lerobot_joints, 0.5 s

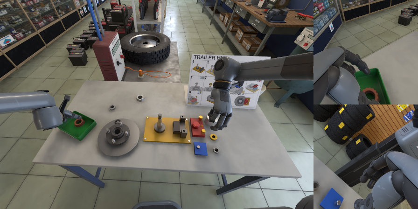R joints 99 70 -126 88 -35 95 15, 413 -248 1031, -18 23 -96, -98 8 20, 32, tips 17 23 124, 26 71 125, 6 70 125, -13 40 67. L joints 92 91 -122 110 -142 45 -31, 539 410 944, 44 -23 -86, -37 -93 6, 34, tips 17 -12 124, 27 -81 125, 6 -44 74, -13 -40 66. Torso joints 728. Head -2 49. Camera 127 -3 1480, 66 -2 -75, -4 -100 0
{"right_j1.pos": 98.7, "right_j2.pos": 70.1, "right_j3.pos": -126.3, "right_j4.pos": 88.0, "right_j5.pos": -35.4, "right_j6.pos": 95.1, "right_j7.pos": 14.7, "right_grip.pos": 33, "right_thumb_x.pos": 16.8, "right_thumb_y.pos": 22.6, "right_thumb_z.pos": 123.6, "right_index_x.pos": 25.7, "right_index_y.pos": 71.0, "right_index_z.pos": 124.8, "right_middle_x.pos": 5.6, "right_middle_y.pos": 70.5, "right_middle_z.pos": 124.5, "right_ring_x.pos": -13.1, "right_ring_y.pos": 40.1, "right_ring_z.pos": 66.6, "left_j1.pos": 91.8, "left_j2.pos": 91.1, "left_j3.pos": -122.2, "left_j4.pos": 109.6, "left_j5.pos": -141.9, "left_j6.pos": 45.0, "left_j7.pos": -30.9, "left_grip.pos": 35, "left_thumb_x.pos": 17.0, "left_thumb_y.pos": -12.0, "left_thumb_z.pos": 123.9, "left_index_x.pos": 26.7, "left_index_y.pos": -81.2, "left_index_z.pos": 125.1, "left_middle_x.pos": 5.6, "left_middle_y.pos": -43.7, "left_middle_z.pos": 74.3, "left_ring_x.pos": -13.1, "left_ring_y.pos": -40.0, "left_ring_z.pos": 66.3, "t1.pos": 728.2, "pan.pos": -2.1, "tilt.pos": 48.8}

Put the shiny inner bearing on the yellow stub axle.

{"right_j1.pos": 98.7, "right_j2.pos": 70.2, "right_j3.pos": -126.3, "right_j4.pos": 88.1, "right_j5.pos": -35.5, "right_j6.pos": 95.0, "right_j7.pos": 14.7, "right_grip.pos": 33, "right_thumb_x.pos": 16.9, "right_thumb_y.pos": 22.3, "right_thumb_z.pos": 123.6, "right_index_x.pos": 26.1, "right_index_y.pos": 71.5, "right_index_z.pos": 124.9, "right_middle_x.pos": 5.6, "right_middle_y.pos": 70.4, "right_middle_z.pos": 124.6, "right_ring_x.pos": -13.3, "right_ring_y.pos": 40.1, "right_ring_z.pos": 65.9, "left_j1.pos": 92.2, "left_j2.pos": 91.3, "left_j3.pos": -122.1, "left_j4.pos": 109.7, "left_j5.pos": -141.3, "left_j6.pos": 45.0, "left_j7.pos": -31.8, "left_grip.pos": 39, "left_thumb_x.pos": 17.0, "left_thumb_y.pos": -9.1, "left_thumb_z.pos": 123.8, "left_index_x.pos": 27.4, "left_index_y.pos": -83.2, "left_index_z.pos": 125.1, "left_middle_x.pos": 5.6, "left_middle_y.pos": -43.8, "left_middle_z.pos": 74.8, "left_ring_x.pos": -13.1, "left_ring_y.pos": -40.1, "left_ring_z.pos": 66.7, "t1.pos": 728.2, "pan.pos": -2.1, "tilt.pos": 48.7}
